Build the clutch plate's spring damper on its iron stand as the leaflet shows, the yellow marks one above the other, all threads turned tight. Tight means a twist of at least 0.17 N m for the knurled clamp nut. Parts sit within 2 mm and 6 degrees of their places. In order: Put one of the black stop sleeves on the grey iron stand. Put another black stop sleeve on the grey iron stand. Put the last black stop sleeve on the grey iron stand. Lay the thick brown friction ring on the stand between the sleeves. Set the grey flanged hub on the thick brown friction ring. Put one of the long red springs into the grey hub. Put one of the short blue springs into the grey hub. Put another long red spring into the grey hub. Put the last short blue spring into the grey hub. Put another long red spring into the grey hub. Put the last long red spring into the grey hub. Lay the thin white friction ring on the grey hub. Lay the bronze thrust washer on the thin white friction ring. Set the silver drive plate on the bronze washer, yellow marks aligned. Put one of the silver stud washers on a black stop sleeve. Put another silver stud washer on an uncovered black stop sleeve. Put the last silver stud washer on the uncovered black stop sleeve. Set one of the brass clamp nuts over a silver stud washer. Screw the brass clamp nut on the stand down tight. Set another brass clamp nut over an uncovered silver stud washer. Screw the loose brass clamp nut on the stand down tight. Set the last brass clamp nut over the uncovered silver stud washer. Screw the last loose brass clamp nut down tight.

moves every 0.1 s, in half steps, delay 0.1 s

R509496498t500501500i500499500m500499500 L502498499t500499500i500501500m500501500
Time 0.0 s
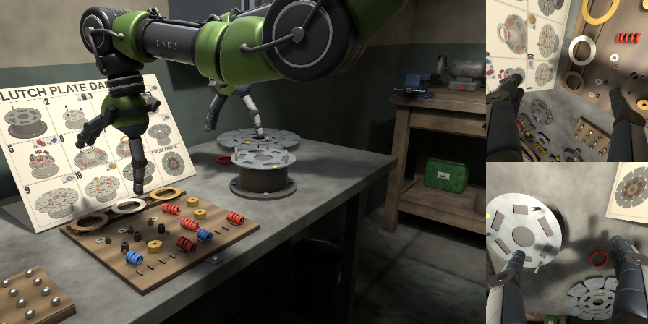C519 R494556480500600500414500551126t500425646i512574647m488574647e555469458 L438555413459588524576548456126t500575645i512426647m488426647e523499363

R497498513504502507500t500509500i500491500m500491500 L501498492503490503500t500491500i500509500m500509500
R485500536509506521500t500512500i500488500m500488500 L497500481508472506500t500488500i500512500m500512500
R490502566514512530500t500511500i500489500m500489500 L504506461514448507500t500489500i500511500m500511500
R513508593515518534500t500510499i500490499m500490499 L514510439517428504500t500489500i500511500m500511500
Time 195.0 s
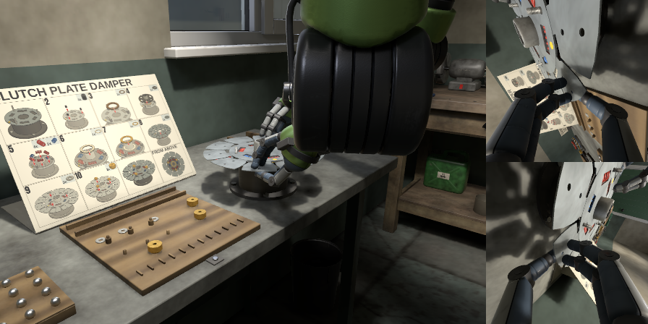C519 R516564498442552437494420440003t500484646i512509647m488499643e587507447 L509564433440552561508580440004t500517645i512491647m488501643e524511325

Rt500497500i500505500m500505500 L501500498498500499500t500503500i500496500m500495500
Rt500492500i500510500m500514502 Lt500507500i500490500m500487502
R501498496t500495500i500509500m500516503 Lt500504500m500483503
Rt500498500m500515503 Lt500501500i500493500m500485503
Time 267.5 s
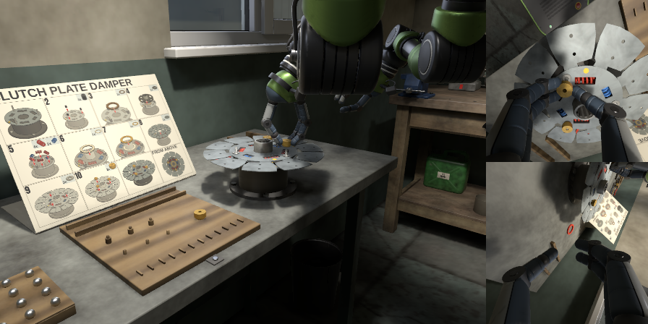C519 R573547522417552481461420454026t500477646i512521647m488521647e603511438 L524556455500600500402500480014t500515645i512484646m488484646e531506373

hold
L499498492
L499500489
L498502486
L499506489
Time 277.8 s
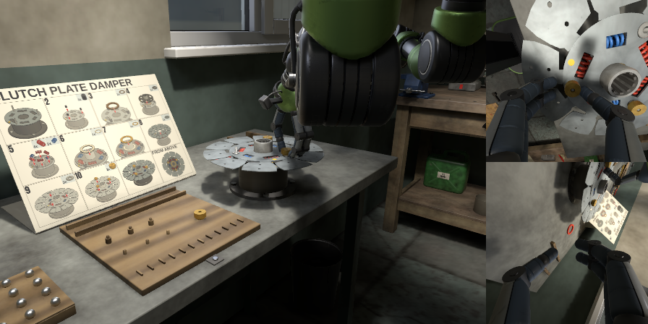C519 R573547522417552481461420454026t500477646i512521647m488521647e603511438 L527561453500600500448500585034t500528646i512477646m488476646e528511351

L528500433t500492498
L491500428t500491498
L457500451t500493499
L439500493t500499500
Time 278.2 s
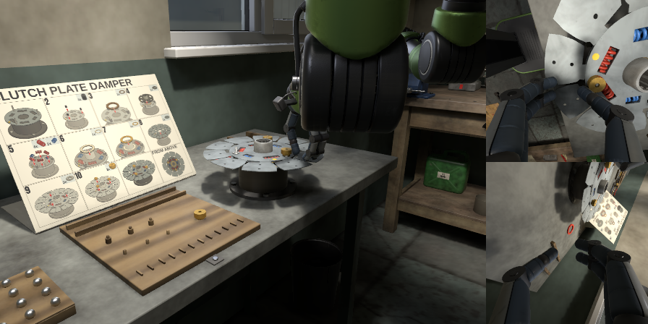C519 R574547522416552481461420454026t500477646i512521647m488521647e603511438 L533561445500600500448500585030t500523645i512477646m488476646e528512344

L447500532t500503501
L475500560
L512498558
L547498540t500504501
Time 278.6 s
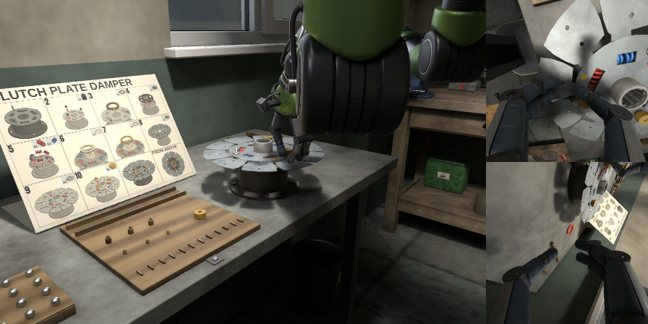C519 R573547522417552481461420454026t500477646i512521647m488521647e603511438 L524561446500600500447500585028t500521645i512477646m488476646e527512346

L569496509t500504501
L567500467
L537500438t500492498
L495500429t500489498
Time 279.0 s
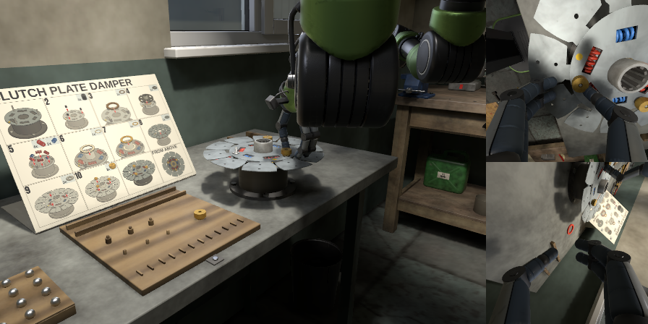C519 R573548522417552481461420454026t500477646i512521647m488521647e603511438 L531561451500600500447500585040t500534647i512477646m488476646e528512350

L457500445t500488498
L432502482t500490498
L441500522t500495499
L474500556t500501500
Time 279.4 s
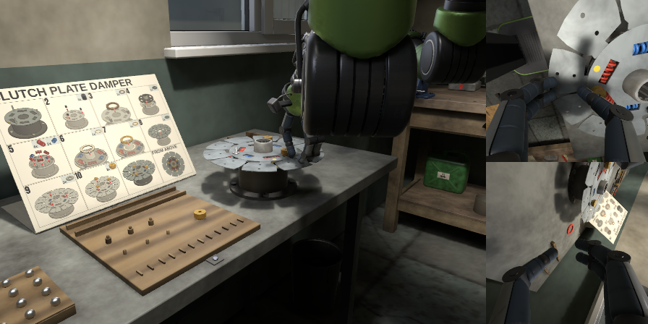C519 R574547522416552481461420454026t500477646i512521647m488521647e603511438 L528561443500600500448500585029t500523645i512477646m488476646e527512342

L499498566t500503501
L505498558
L507496549503482500500t500513504
L509496540504440498500t500519505
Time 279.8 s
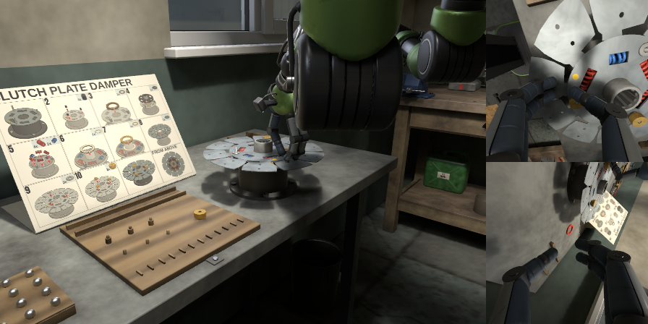C519 R572547521417552481461421453026t500477646i512521647m488521647e603510438 L523561448499600498446501584016t500510641i512477646m488476646e527512349

L512496533503398500500t500525506
L512496530503368500500t500529507
L509496527504356501500t500532507
L504500514500352503500t500514502
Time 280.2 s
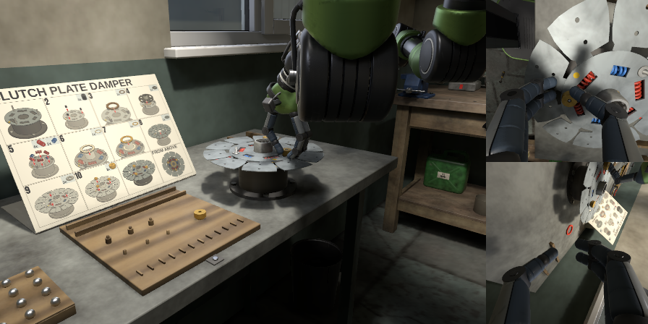C519 R573547521417552482461421453026t500477646i512521647m488521647e603511438 L524561452501600500416501555029t500522645i512477646m488476646e529510358

L498496499500372503500t500495499
L497496490500416503500t500489499
Lt500489498
Lt500495499
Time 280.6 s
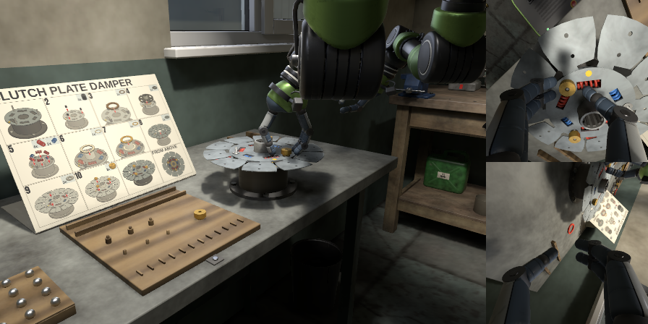C519 R574548523416552481461420454026t500477646i512521647m488521647e603511438 L524561455500600501401500486037t500530646i512477646m488476646e531507370

hold
hold
Lt500497500i500502500m500503500
Lt500495500i500504500m500504500
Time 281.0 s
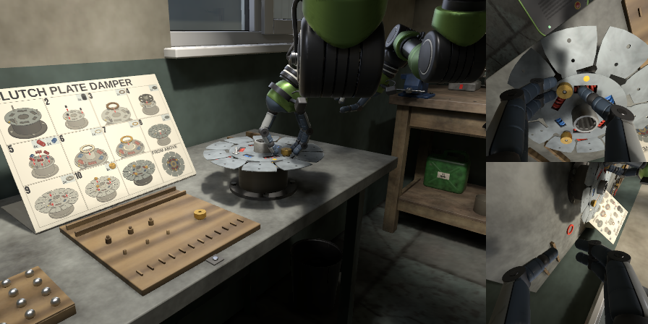C519 R573547522417552481461420454026t500477646i512521647m488521647e603511438 L524561454500600500402500480032t500525645i512477646m488476646e531506371

Lm500504500
Lt500495500i500504500m500504500
Lt500495500i500504500m500504500
Lt500495500m500504500
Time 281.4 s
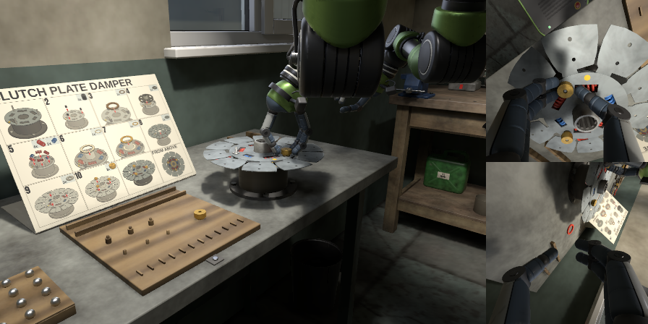C519 R573547522417552481461420454026t500477646i512521647m488521647e603511438 L524561454500600500402500480023t500520645i512480646m488481646e531507371

Lt500495500i500504500m500499500
Lt500497499i500501500m500502500
Lt500489495i500508497m500509497
Lt500481490i500514494m500516494
Li500514494
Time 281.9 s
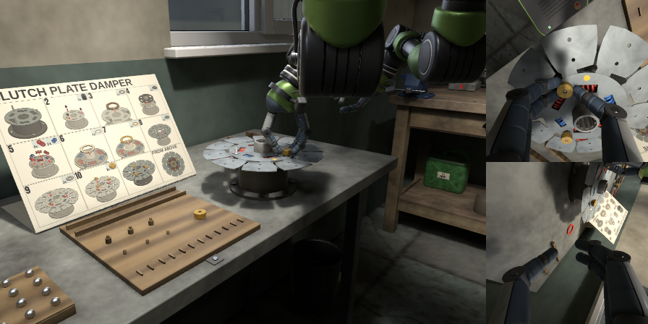C519 R573547522417552481461420454026t500477646i512521647m488521647e603511438 L524561454500600500402500481016t500516645i512483646m488483646e531507371

L503498500500516500500t500482492i500514495m500515494
L504498501500536500500t500481492i500514495m500516494
L503498502500552500500t500480491i500515495m500517494
L503498500500560500500t500479490i500516494m500517494
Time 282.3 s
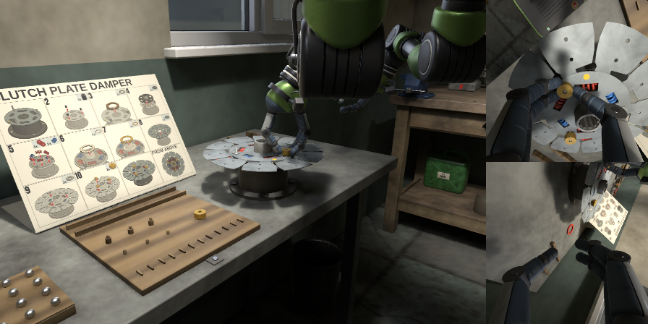C519 R573547522417552481461420454026t500477646i512521647m488521647e603511438 L524561454500600500400500491014t500515644i512484645m488484646e531507370

L503498500500564500500m500515494
L501498498500564500500
L501498498503564500500
L502498497503564500500
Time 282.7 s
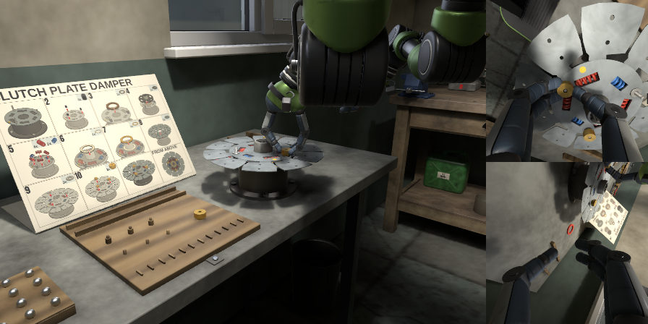C519 R573547522417552481461420454026t500477646i512521647m488521647e603511438 L524561455500600500403500524013t500515644i512484646m488487645e530508365

L502498497503566500500
L502498497500566500500i500518493m500511495
L501498496500554500500
L501498493500542500500
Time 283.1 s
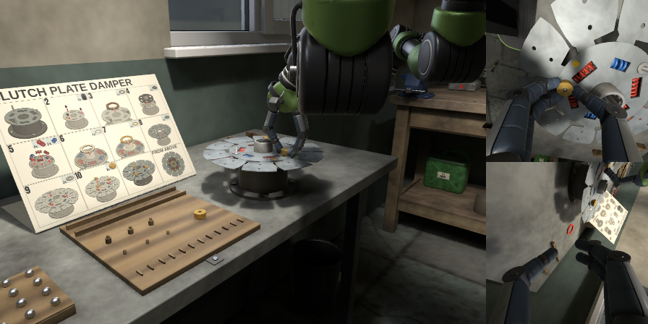C519 R573547522417552481461420454026t500477646i512521647m488521647e603511438 L524561455501600500417500555012t500515644i512482646m488489645e529510360

L499498492502530501500i500520492m500507497
L499498492502526501500
L497498490500524500500
L496498492500524500500
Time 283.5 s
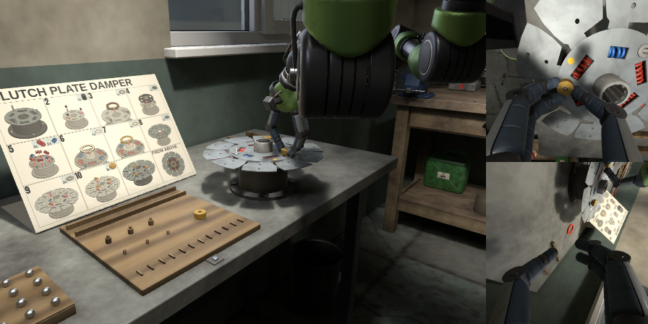C519 R574547522416552481461420454026t500477646i512521647m488521647e603511438 L525561455500600501427500569011t500514644i512482646m488491644e529510357

L496498492500534500500i500521491m500504498
L496498492500544500500
L496498492500546500500
L496498492500538500500i500524490m500503499
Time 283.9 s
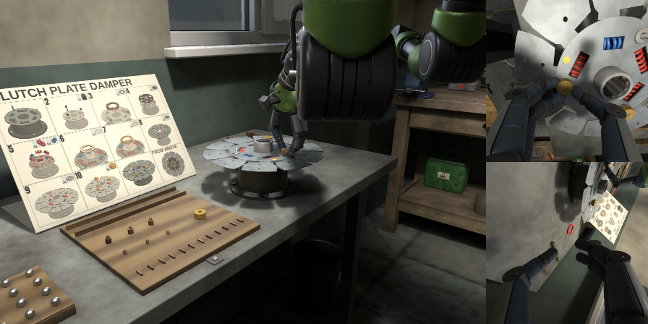C519 R574548522416552481461420454026t500477646i512521647m488521647e603511438 L525561456501600500441500581010t500514644i512481647m488492644e528511355

L495498491502530501500
L498498496500494500500
L498498496i500525489m500500499
hold
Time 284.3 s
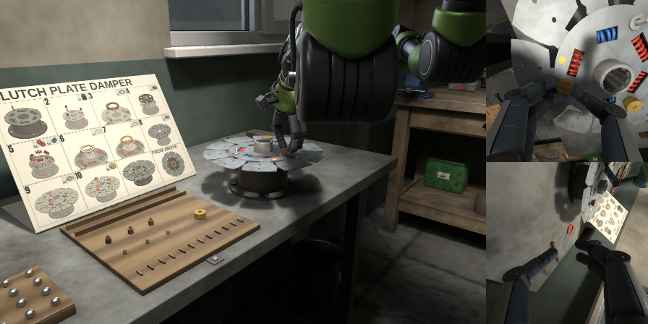C519 R574547522416552481461420454026t500477646i512521647m488521647e603511438 L525561456501600500449500586010t500514644i512480647m488493644e528511353

hold
hold
L500498497500500500500
hold
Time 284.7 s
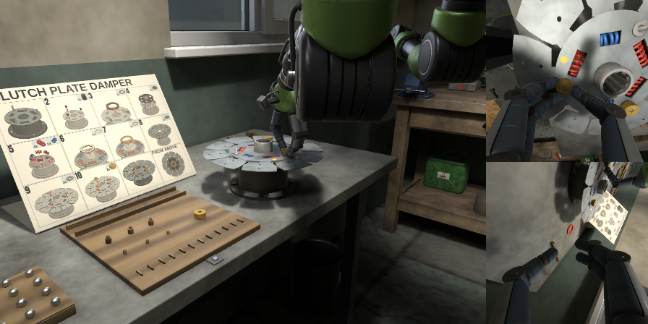C519 R573547522417552481461420454026t500477646i512521647m488521647e603511438 L525561456501600500445501583010t500513644i512480647m488492644e528511354

hold
hold
L500498497500500500500t500482492i500527488m500501500
hold
hold
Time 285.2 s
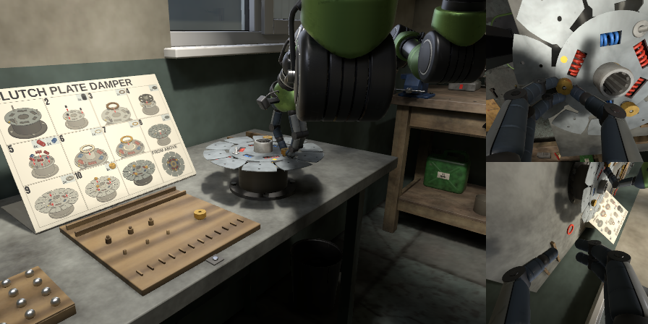C519 R573547522417552481461420454026t500477646i512521647m488521647e603511438 L525561456501600500444501583010t500513644i512480647m488491644e528511355

hold
Lt500485493i500523490
Lt500494498i500510497m500501500
Lt500501500i500499500m500499500
Lt500502500i500499500m500498500
Lt500503500i500498500m500496500
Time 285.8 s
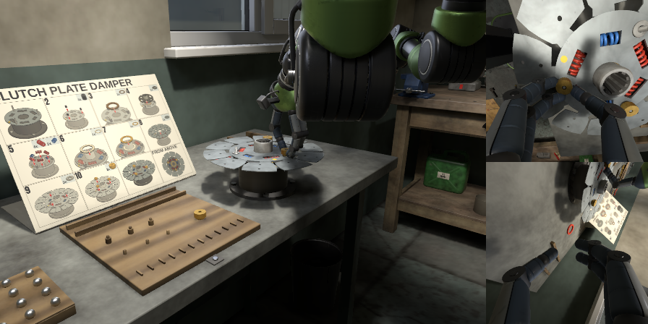C519 R573547522417552481461420454026t500477646i512521647m488521647e603511438 L525561456501600500444501583013t500514644i512478647m488491645e528511355

Lt500504500i500497500m500495500
Lt500508501i500494500m500486502
Lt500508501i500496500m500484502
Lt500506501i500500499m500484502
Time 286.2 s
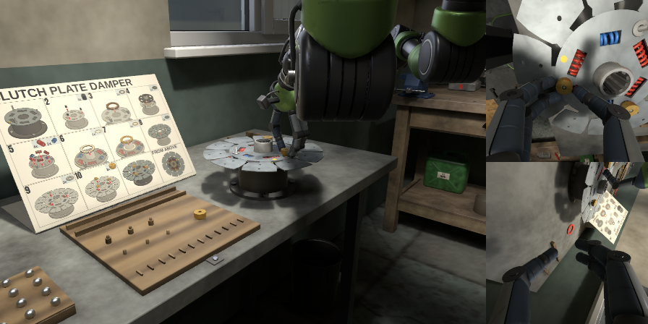C519 R573547522417552481461420454026t500477646i512521647m488521647e603511438 L525561456501600500444501583025t500520644i512473647m488483645e528511355

Lt500504501i500503500m500494501
Lm500500501
L501480496502502501500
L499458494i500501500m500502500
